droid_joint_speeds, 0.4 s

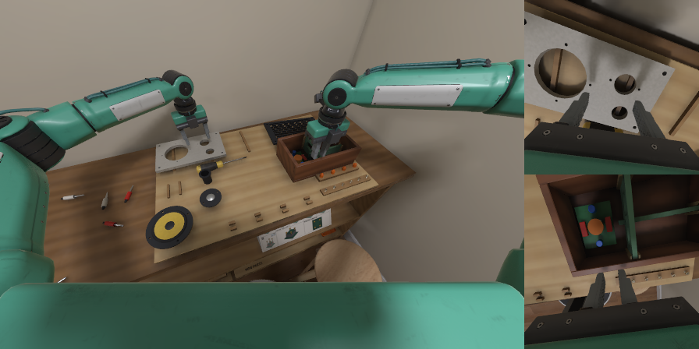R joints 112 41 -112 109 103 -78 43, 550 -187 137, 0 0 -100, 35 -94 0, 22. L joints 89 39 -90 80 89 -89 70, 691 258 87, 0 -1 -100, 49 -87 0, 72. Torso joints 553. Base. Head 0 50. Camera 132 0 538, 63 0 -77, 0 -100 0

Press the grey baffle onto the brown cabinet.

[0.18, 0.10, 0.06, 0.62, 0.06, -0.01, 0.50, 0.80, -0.04, 0.04, 0.00, -0.07, -0.03, 0.02, -0.06, 0.34, -0.001, 0.000, 0.000, 0.000, 0.00, 0.00]
